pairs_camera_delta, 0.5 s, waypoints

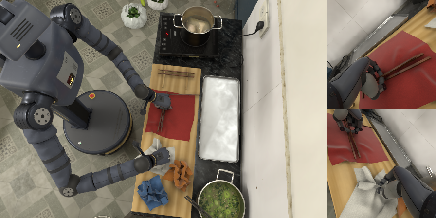R -15 244 1206, -1 30 95, 88 -45 16, 0, tips 15 38 125, 16 55 126, 7 44 67, -10 41 59, -21 41 53. L 7 -3 1308, 8 32 94, -99 -8 11, 0, tips 18 -37 106, 19 -53 108, 7 -44 64, -10 -42 57, -22 -41 52. Base. Camera 2007, 1 -31 -95

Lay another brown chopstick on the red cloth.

R: position x=+0 y=+0 z=+0 grip=+28 thumb thumb_x=+0 thumb_y=-22 thumb_z=-1 index index_x=-1 index_y=+22 index_z=-1 middle middle_x=+0 middle_y=+0 middle_z=+7 ring ring_x=+0 ring_y=-1 ring_z=+6 little little_x=+0 little_y=-1 little_z=+6 | L: position x=-4 y=+18 z=-6 rotation rx=+0.3 ry=+0.6 rz=+0.6 thumb thumb_x=+1 thumb_y=-4 thumb_z=-2 index index_x=+1 index_y=+3 index_z=-2 middle middle_x=+0 middle_y=+0 middle_z=+0 ring ring_x=+0 ring_y=+1 ring_z=+0 little little_x=+1 little_y=+0 little_z=+1 | base forward=+0 left=+0 turn_left=+0.0
